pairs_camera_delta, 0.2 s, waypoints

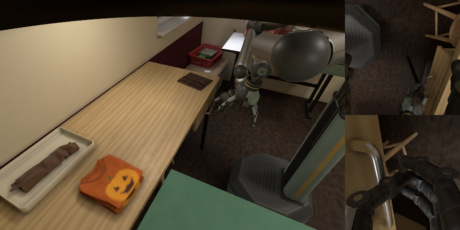R 286 -45 1256, -46 52 72, 78 62 5, 0, tips 0 -5 143, 23 5 146, 0 9 148, -23 4 146. L 282 -2 837, -14 72 68, -89 -39 23, 126, tips 0 76 145, 23 -74 147, 0 -74 146, -23 -74 146. Base. Camera 1446, 1 -77 -64

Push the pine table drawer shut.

R: position x=-9 y=-3 z=+3 thumb thumb_x=+0 thumb_y=-1 thumb_z=+0 index index_x=+0 index_y=+0 index_z=+0 middle middle_x=+0 middle_y=-4 middle_z=-1 ring ring_x=+0 ring_y=+0 ring_z=+0 | L: position x=+0 y=+0 z=+0 thumb thumb_x=+0 thumb_y=+0 thumb_z=+0 index index_x=+0 index_y=+0 index_z=+0 middle middle_x=+0 middle_y=+0 middle_z=+0 ring ring_x=+0 ring_y=+0 ring_z=+0 | base forward=+0 left=+0 turn_left=+0.0
